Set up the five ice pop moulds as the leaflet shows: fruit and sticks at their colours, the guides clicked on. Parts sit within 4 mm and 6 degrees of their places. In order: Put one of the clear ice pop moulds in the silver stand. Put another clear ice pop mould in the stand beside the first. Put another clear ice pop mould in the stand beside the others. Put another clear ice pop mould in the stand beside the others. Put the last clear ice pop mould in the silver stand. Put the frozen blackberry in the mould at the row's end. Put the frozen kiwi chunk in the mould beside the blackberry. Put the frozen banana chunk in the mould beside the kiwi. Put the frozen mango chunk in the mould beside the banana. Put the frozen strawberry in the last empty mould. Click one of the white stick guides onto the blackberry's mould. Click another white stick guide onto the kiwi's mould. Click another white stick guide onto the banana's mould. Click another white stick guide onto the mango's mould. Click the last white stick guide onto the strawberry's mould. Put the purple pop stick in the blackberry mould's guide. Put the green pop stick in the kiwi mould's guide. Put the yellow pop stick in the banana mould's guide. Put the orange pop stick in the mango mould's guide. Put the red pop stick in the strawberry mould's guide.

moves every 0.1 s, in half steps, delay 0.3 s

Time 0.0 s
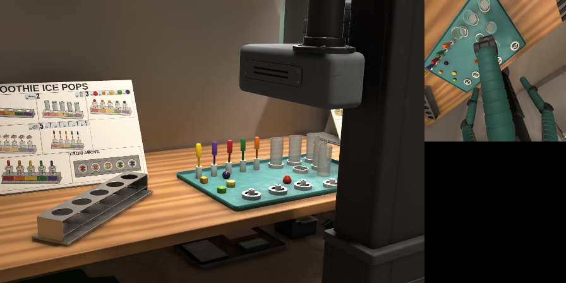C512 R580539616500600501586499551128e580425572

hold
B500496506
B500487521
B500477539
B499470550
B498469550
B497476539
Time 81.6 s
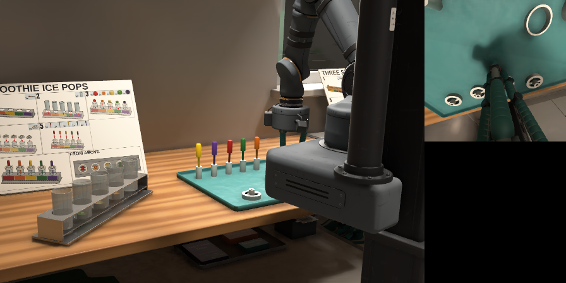C512 R554601600500600500559500581024e565474577

R491460497
R468436491e503466453
R439422485
R411430477
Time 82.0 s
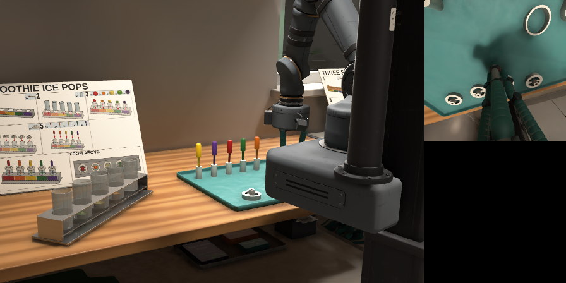C512 R554600600500600500559500581023e565473576

R388446471
R375462467
R371474466
R371482466
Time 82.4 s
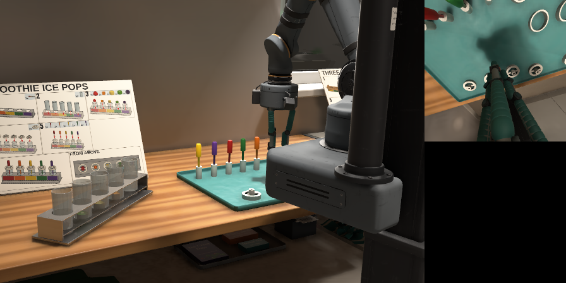C512 R545586598500600501559500581023e563465565

R371484466
R371486466
R371486466
R373486467
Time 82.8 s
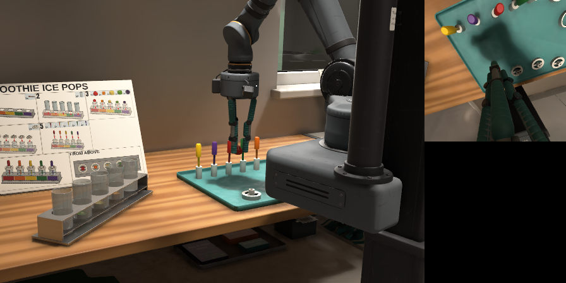C512 R518578590500600500559500581023e547465560

R373486465
R371488466
R373490467
R380498468
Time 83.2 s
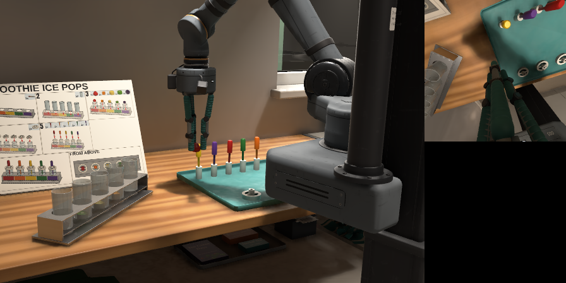C512 R487574581501600500559500580023e529468557

R394506472
R424516481
R458520490
R483514497
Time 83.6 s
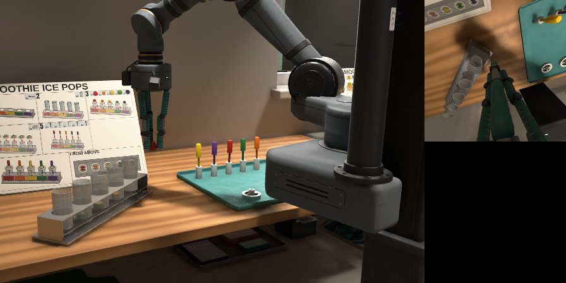C512 R459572574501600499560500580023e509476553

R496504501
hold
hold
R502506498
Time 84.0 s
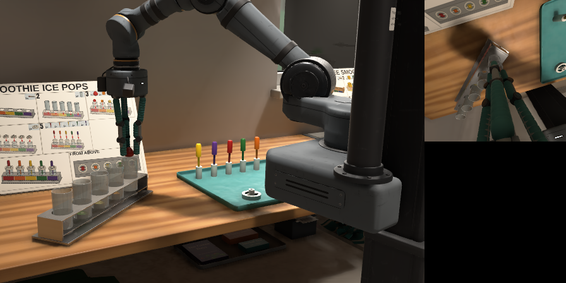C512 R448575570501600500559500580023e499482551

R503512495
R504512497
R500508500500500500509e503510504
R500504500
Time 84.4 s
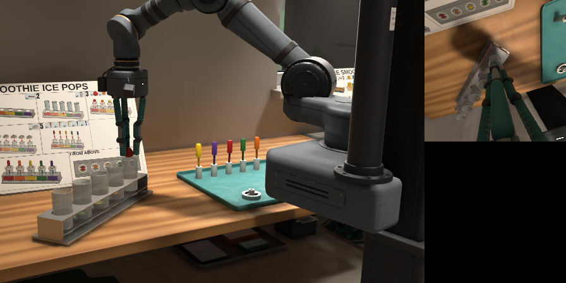C512 R448575571500600500559500580023e500481551

hold
hold
R502498500
R508484501
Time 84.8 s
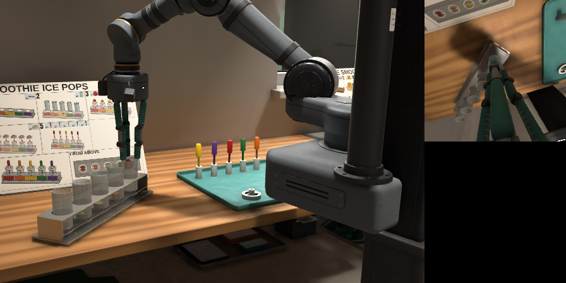C512 R449578570500600500560500580029e500483551

R518472499500500500535
R550472498500508500500
R585482497500518500500
R607502499500528498500
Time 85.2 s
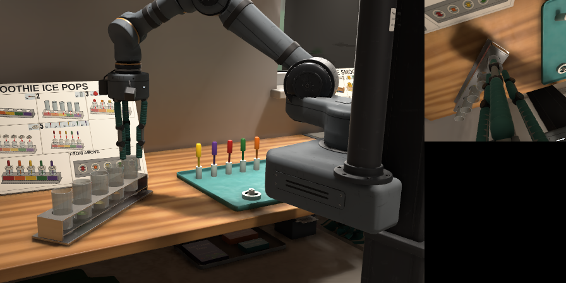C512 R449576570500600500560500580032e501482551

R617520498500538498500
R619532496500544498500
R619534496498546498500
R617536496498548498500
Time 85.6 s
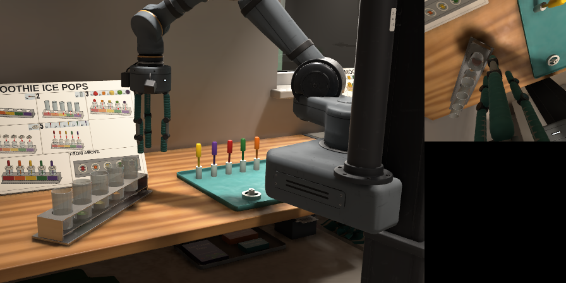C512 R462572570499600501567500575051e514473551

R617540496500550498500
R617540496500548498500
R617538496500544498500
R609536497498538498500
